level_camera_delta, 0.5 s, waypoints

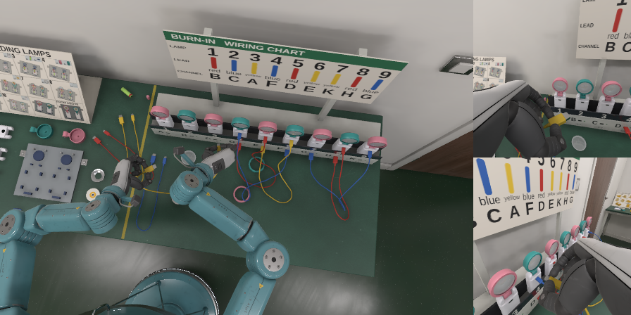R -46 1090 307, -12 79 60, 98 0 20, 2, tips 18 34 106, 18 57 108, 6 44 67. L -252 1088 233, 57 79 23, 38 0 -92, 5, tips 18 -32 106, 18 -60 108, 7 -44 67. Base. Camera 1357, 1 97 24, 100 -1 0

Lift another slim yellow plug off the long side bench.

R500497502500499500498t500501499i501497498m500500500 L500500500500500500498t499500500i500502499m500500501 B500500500
